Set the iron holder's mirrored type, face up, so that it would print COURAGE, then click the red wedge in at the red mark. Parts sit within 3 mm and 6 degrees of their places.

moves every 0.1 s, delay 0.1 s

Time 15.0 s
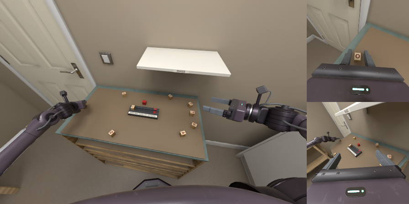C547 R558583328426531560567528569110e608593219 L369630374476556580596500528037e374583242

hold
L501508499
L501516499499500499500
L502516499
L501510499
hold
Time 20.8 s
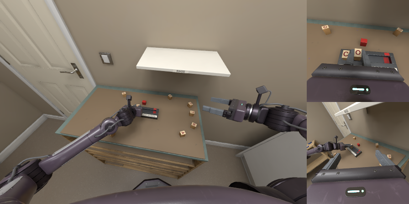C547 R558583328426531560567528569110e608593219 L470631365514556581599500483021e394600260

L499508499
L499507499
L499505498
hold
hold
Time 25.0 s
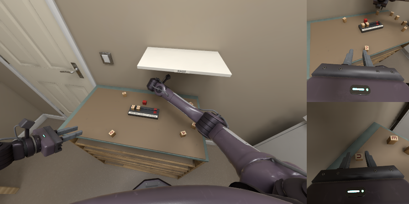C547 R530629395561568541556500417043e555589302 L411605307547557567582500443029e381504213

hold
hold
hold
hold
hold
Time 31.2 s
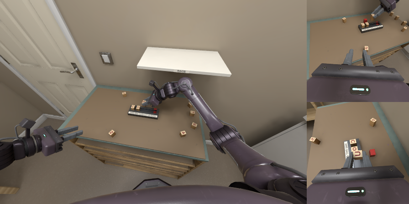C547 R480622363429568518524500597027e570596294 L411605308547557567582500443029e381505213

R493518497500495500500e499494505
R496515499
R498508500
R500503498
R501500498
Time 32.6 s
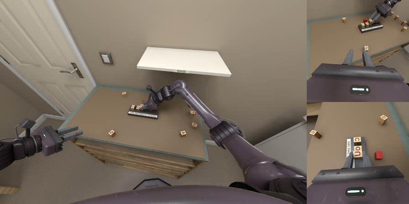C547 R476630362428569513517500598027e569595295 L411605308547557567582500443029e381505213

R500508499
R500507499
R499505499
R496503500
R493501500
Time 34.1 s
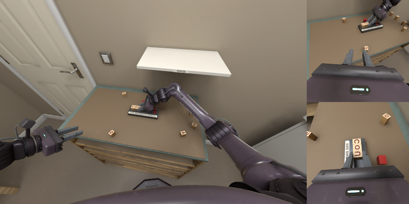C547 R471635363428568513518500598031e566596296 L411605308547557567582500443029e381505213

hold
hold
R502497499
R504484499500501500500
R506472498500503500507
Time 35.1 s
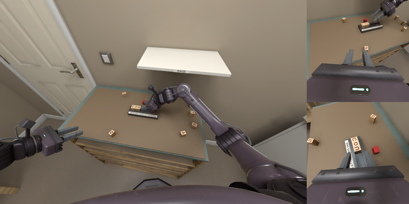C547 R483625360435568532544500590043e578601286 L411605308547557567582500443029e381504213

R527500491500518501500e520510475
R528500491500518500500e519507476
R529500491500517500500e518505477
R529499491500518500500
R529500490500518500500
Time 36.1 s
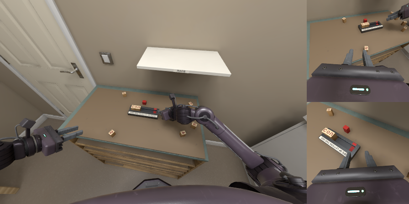C547 R514626350470568567592501540043e597604261 L411605308547557567582500443029e381505213

R530500490500517500500e512496483
R530500490500517500500e512494486
R530500489500518500500e513492488
R530500488500518499500e513490491
R529499488500518499500e512489493
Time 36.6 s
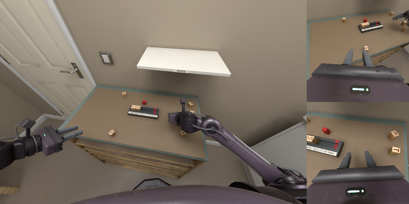C547 R531626344495568573600501507043e604600253 L411605308547557567582500443029e380505213

R529500488500518500500e511489495
R530500488500518500500e511490495
R530499488500518500500e509493495
R529500487500518500500e506495494
R529500487500518500500
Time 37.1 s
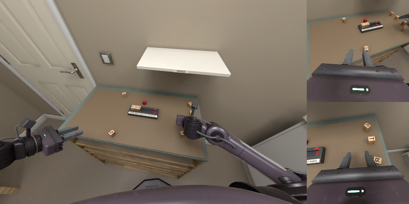C547 R547626338520568570596501472043e610595249 L411605308547557567582500443029e380505213

R529500487500517499500
R526501489500516499500
R521503491500513500500
R514508494500508500500
R508512496500504500500
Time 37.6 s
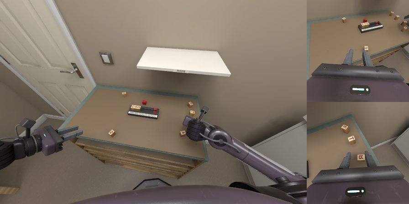C547 R559628332537568563586501448043e612592247 L411605308547557567582500443029e380505213

R504509498500502500500
hold
hold
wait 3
R499500499
hold
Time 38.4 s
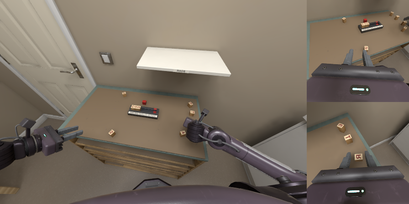C547 R560630332538568562585501447043e613591248 L411605308547557567582500443029e380505213

hold
R500499499
hold
R500501499
R501509498
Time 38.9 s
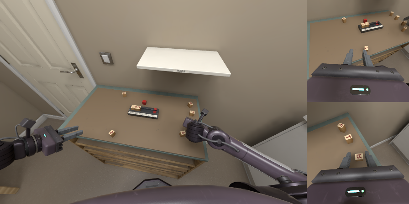C547 R559630332538569562585501447043e613591248 L411605308547557567582500443029e380505213

R502516498500500499500
R502515498
R501510499
R500505498
R500502498
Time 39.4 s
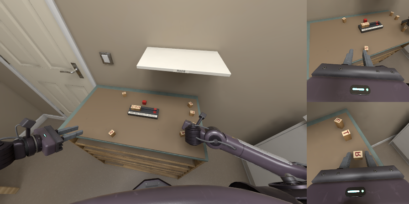C547 R560637331539568562585500447043e615586253 L411605308547557567582500443029e380505213

hold
R501499499500500500480
hold
hold
hold
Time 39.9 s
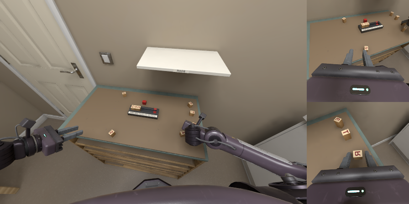C547 R560637331539568562585500447030e615586253 L411605308547557567582500443029e380505213

hold
R500500499
R500497499
R499484500500500500495
R498471500500499500500
R493466502500495500500
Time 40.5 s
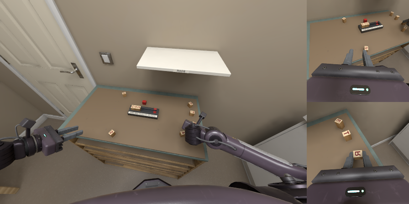C547 R559632332539568562585500447027e613591248 L411605308547557567582500443029e380505213

R487467506501490500500
R481480509501486500500
R476494511500483500500
R475499513500482500500
R474500512501481500500
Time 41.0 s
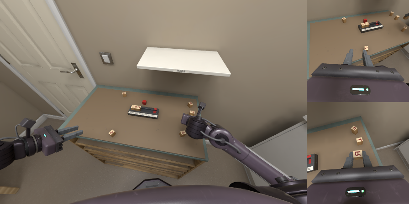C547 R549621337523569569595500469027e606600245 L411605308547557567582500443029e380505214

R474500510501481500500
R474499509500482500500
R474499510500482501500
R474500510500482501500
R474500509500482500500
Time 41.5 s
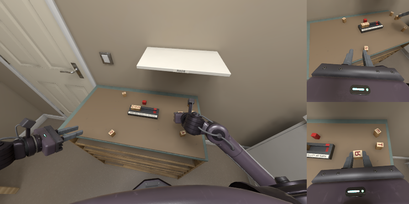C547 R534621343497568573600500504027e594610243 L411605308547557567582500443029e380505213

R474499510500482500500
R475499510500482500500
R475500509500482501500
R475500508500482501500
R475499508500482500500e483502525
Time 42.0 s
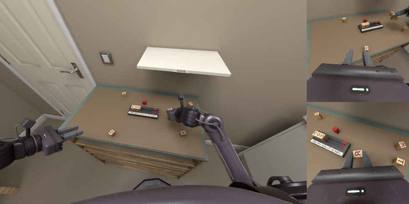C547 R520622349472568568592500538027e577618250 L411605308547557567582500443029e381505213

R475499508500482500500e486499527
R475500508500481500500e490496528
R475499508500481500500e497492530
R475499508500482501500e507487533
R476499507500482500500e513482534
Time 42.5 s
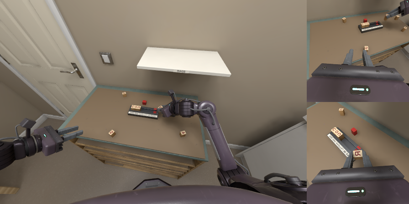C547 R505622354450568554573500568027e574615266 L411606308547557567582500443029e381505213

R477499507500482500500e513479534
R477499507500482501500e509477534
R477499507500482501500e504477533
R477499507500482500500e497478532
R477499507500482500500e493477532
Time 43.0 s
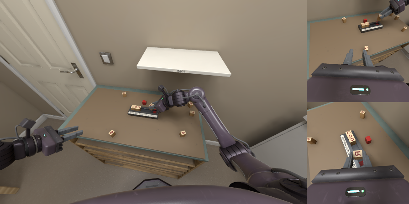C547 R491622358435568533545500589027e578603284 L411605308547557567582500443029e381505213

R478500506500483500500e491476530
R480502506500485500500e489478526
R484510504500489500500e488487516
R489518502501494500500
R494516500
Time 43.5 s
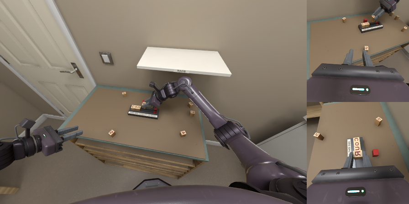C547 R480625362429569514519500598027e572594295 L411605307547557567582500443029e381504213

R498510499
R500504499
hold
hold
hold
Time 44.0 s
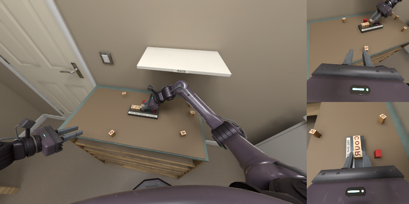C547 R478630362429569514518500598027e572595294 L411605308547557567582500443029e381504213

hold
hold
R502499499
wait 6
R499500499
R498503499
R499506499
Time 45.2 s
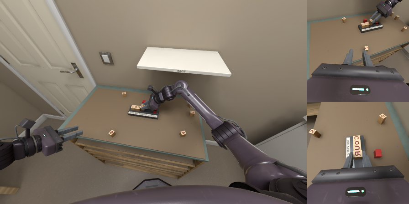C547 R478630362428569514518500598027e571595294 L411605308547557567582500443029e381505213

R500507499
R499508499
R498508499
R498504499
hold
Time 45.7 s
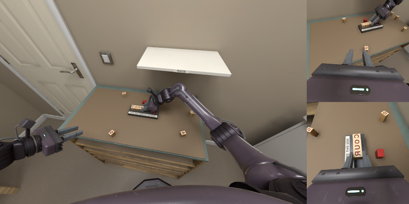C547 R477634362429569514518500598027e570596294 L411605308547557567582500443029e381504213

hold
R500500499500499501510
R500500499500499501509
R500499499500500500500
hold
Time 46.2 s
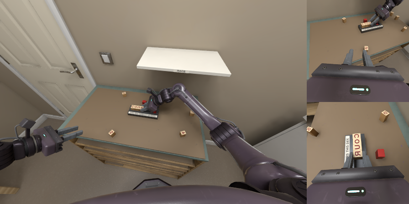C547 R477634362428568513518500598027e570596294 L411605308547557567582500443029e381505213

hold
hold
R503492498
R505478497
R513474491500498501500
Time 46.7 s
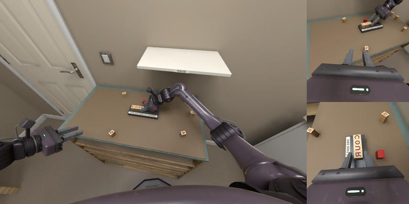C547 R477630362428568513518500598036e571595294 L411605307547557567582500443029e381504213

R527482481500494501500e526493495
R538491473500492502500e540490489
R542497470500492503500e544489484
R543499469500492503500e543486482
R542499469500491502500e541481481
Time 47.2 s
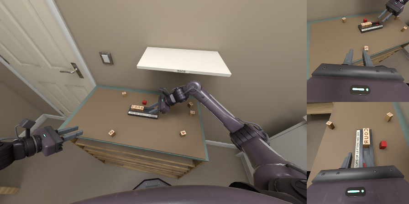C547 R496625348425566504505500600036e592590287 L411605308547557567582500443029e381505213

R541500470499491502500e538479480
R541500470499492502500
R541499470500492502500
R542499470500491503500
R542499470499491503500
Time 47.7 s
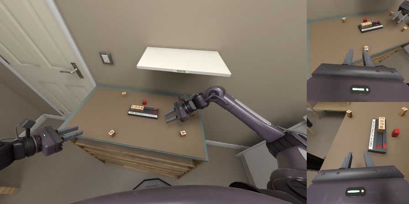C547 R519625332422563492489499599036e611580273 L411605308547557567582500443029e380505213

R540500470499492502500e522476479
R537501473499493502500e519474482
R532503477499494501500
R522507483500495501500
R511512490
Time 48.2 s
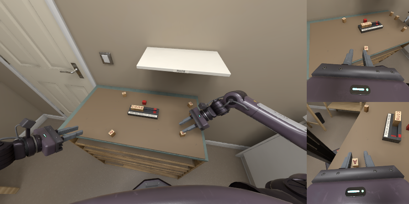C547 R537627319422560481477500597036e620568264 L411605308547557567582500443029e380505213

R504511496
R501505499
hold
hold
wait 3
R499499499
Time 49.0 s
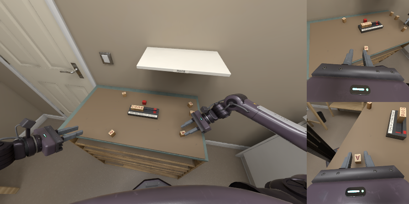C547 R538630318422560481476500597036e620569263 L411605308547557567582500443029e380505213

hold
hold
hold
R500509498
R500518497
R500517497
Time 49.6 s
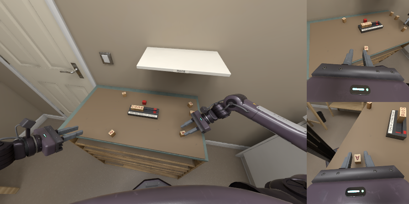C547 R538632318422560481476500597036e619570263 L411605308547557567582500443029e380505213

R500512498
R500506498
hold
hold
R500499500500500500481
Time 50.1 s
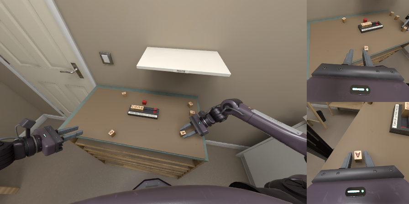C547 R538637317422560481476500597036e619572264 L411605308547557567582500443029e380505213

hold
hold
hold
hold
hold
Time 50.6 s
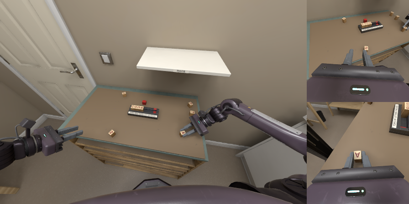C547 R538637317422560481476500597021e618572264 L411605308547557567582500443029e380505213

R500497499
R500484499
R500469500500500500496
R495465503500505500500
R489468507500511500500
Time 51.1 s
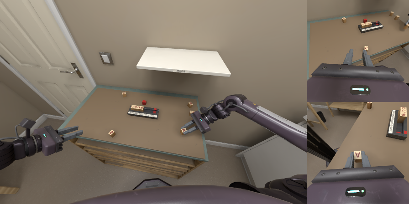C547 R537626318422560483479500598021e621567262 L411605308547557567582500443029e380505213

R485481511500515500500
R482494514500517500500
R481499515500519501500
R483499515501519500500
R483499515501519500500
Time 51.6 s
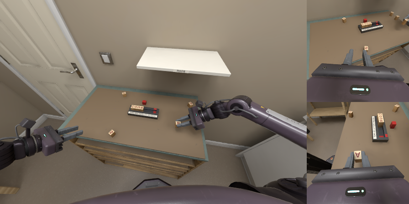C547 R527621326421560509512501599021e623564257 L411605308547557567582500443029e380505213

R483500515501519500500
R483500514500519500500
R484499514500519500500
R484499514501518500500
R484500514500518500500
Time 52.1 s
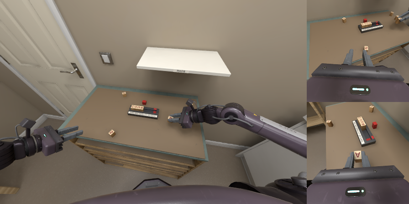C547 R518621335429560537546500589021e621570258 L411605308547557567582500443029e380505213

R485500514500519500500
R485499514501519500500
R485499513500518500500
R485500513500518500500
R485500513500519499500
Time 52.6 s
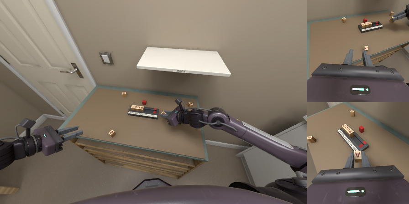C547 R509622343446560559574501567021e613584263 L411605308547557567582500443029e380505213

R486499513500519499500
R486499513501518500500
R486499513501519500500
R487499513500519500500
R487499512500519500500
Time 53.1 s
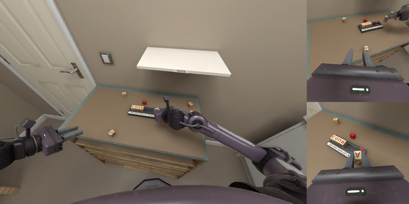C547 R501621351471560574593501536021e597599272 L411605308547557567582500443029e381505213

R487500511500518500500
R488500511501518500500
R488499511501519500500
R487499511500519500500
R487500510499517500500
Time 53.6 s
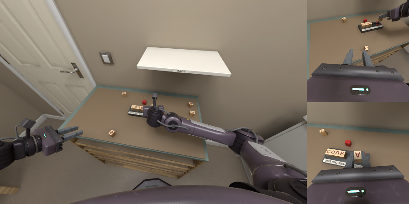C547 R493622358499560580600500500021e581595291 L411605308547557567582500443029e381505213

R488502509500516500500
R489511506500511500500
R491518503500506500500
R495516501
R498510500
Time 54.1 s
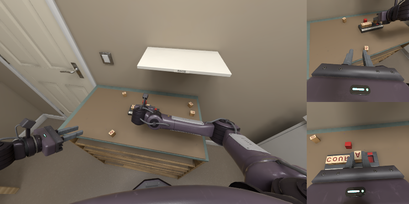C547 R487628361514560578598500482021e568593297 L411605308547557567582500443029e381505213

R500505499
hold
hold
hold
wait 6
R501502500
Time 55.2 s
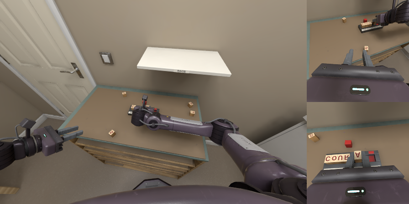C547 R487629362514561578598500483021e568594297 L411605308547557567582500443029e381505213

R501505502500501500500
R501507501
R501508500
R502508499
R501507499
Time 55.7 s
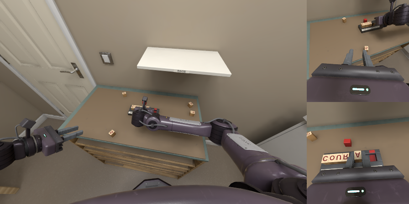C547 R487634362515561578598500482021e567594297 L411605308547557567582500443029e381505213

R501504499
R501501499
hold
hold
R501499499500500500500
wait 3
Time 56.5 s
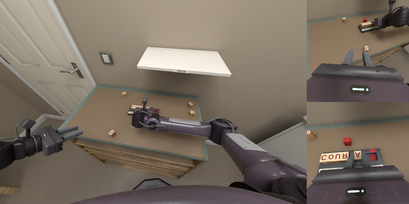C547 R487634362515560578598500482021e567593297 L411605308547557567582500443029e381505213

R501499499500500500510
R501499499500500500508
hold
hold
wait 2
R502494499 L502500504500499500514
